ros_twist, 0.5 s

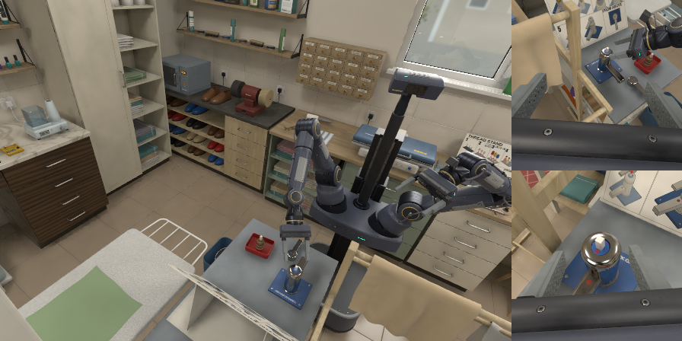R 599 -136 149, 64 46 -61, 58 -81 0, 71. L 391 140 428, 65 -54 -53, -64 -77 0, 110. Base. Camera 1275 0 993, -73 -37 -58, -51 86 9

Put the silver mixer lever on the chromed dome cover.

right_twist: {linear: {x: -0.141, y: -0.053, z: -0.029}, angular: {x: 0.01, y: 0.01, z: -0.29}}
right_gripper: {position: 0.071}
left_twist: {linear: {x: 0.001, y: -0.001, z: 0.000}, angular: {x: 0.00, y: 0.00, z: 0.00}}
left_gripper: {position: 0.110}
cmd_vel: {linear: {x: 0.000, y: 0.000}, angular: {z: 0.000}}
